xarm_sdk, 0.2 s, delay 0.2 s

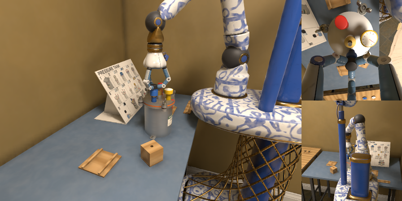R 369 209 226, 1 0 -100, -72 70 0, 22, tips 0 -19 132, 15 9 132, -17 10 131. Base. Camera 158 861 453, 30 -87 -38, -94 -33 0
arm.set_servo_cartesian([368.5, 208.9, 225.6, -179.7, 0.2, -134.1])
arm.set_gripper_position(129)
arm.move_thumb(0.0, -19.3, 131.6)
arm.move_index(15.1, 8.8, 131.8)
arm.move_middle(-17.2, 9.6, 131.5)
base.move(0.0, 0.0, 0.0)

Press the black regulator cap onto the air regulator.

arm.set_servo_cartesian([368.5, 209.0, 216.8, -179.7, 0.2, -134.1])
arm.set_gripper_position(41)
arm.move_thumb(0.0, -2.5, 120.4)
arm.move_index(-7.8, -4.2, 111.2)
arm.move_middle(5.9, -3.5, 112.0)
base.move(0.1, 0.0, 0.0)
